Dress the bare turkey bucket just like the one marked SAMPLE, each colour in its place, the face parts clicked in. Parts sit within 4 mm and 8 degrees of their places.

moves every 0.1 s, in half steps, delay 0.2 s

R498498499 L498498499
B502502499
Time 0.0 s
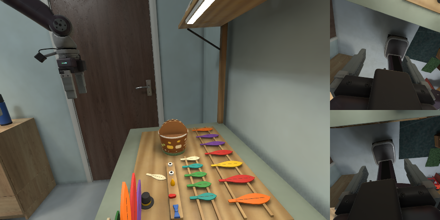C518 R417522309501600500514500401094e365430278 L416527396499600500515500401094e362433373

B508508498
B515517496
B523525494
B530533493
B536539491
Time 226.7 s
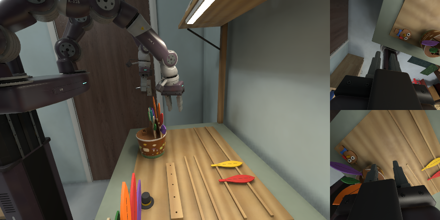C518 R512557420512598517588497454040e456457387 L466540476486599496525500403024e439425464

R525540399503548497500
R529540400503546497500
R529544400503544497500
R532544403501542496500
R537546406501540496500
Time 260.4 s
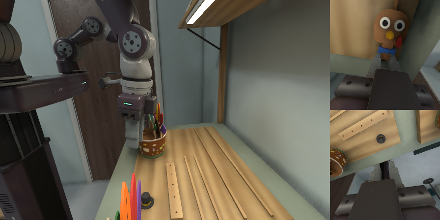C518 R479550337485599502483500401024e450435342 L469599463500600500400500496023e458473460

L498478500
hold
hold
hold
L490482500500492500500
L478462497500486500500
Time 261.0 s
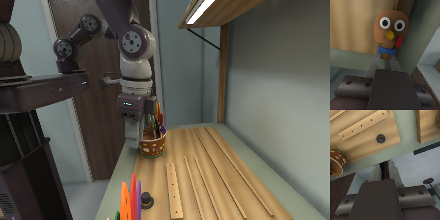C518 R479550337485599502483500401024e450435342 L469593463499600500400499496023e457467460

L469438482500486500500
L463424464500490500500
L466422444
L472428429500504502500
L479440417500512502500
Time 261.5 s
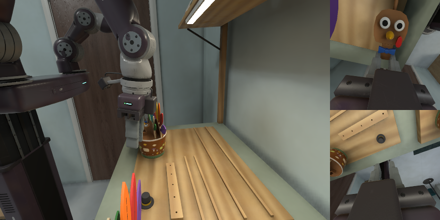C518 R479550337485599502483500401024e450435342 L463582459500600500401500487023e453455457

L486452406500518502500
L492464399500522502500
L497472394500522500500
L502482391498522500500
L506492392498520501500
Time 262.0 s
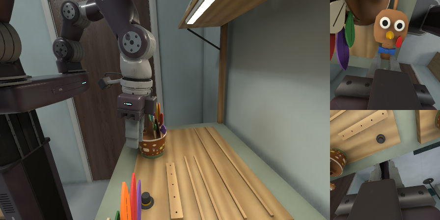C518 R479550337485599502483500401024e450435342 L459567437500600501400500498023e446441438

L510504393498518501500
L514512392498514500500
L517522395496510499500
L520532400496506501500
L523542407
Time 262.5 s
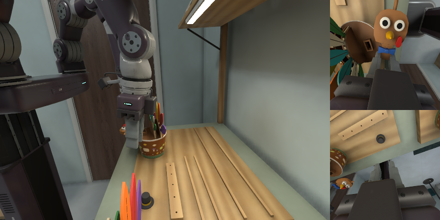C518 R479550337485599502483500401024e450435343 L462566409500600502401500515023e442442418

L526552412498498500500
L527564422499492498500
L528576437496488499500
L527586457496482499500
L525588475499478498500
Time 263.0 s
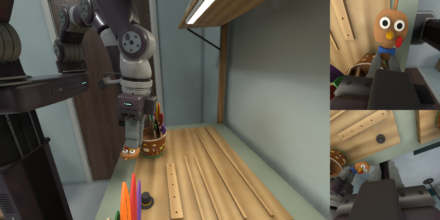C518 R479550337485599502483500401024e450435343 L469579385499600502401499514023e444459403

L515576489499482498500
L505554497497490497500
L500530502
hold
hold
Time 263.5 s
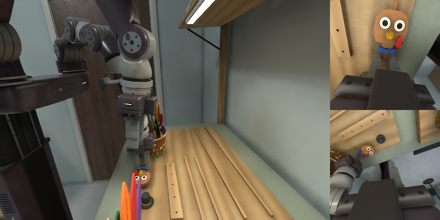C518 R479550337485599502483500401024e450435343 L474599379499600501400499500023e447481399

hold
L498500501
L498502501
L498504501
hold
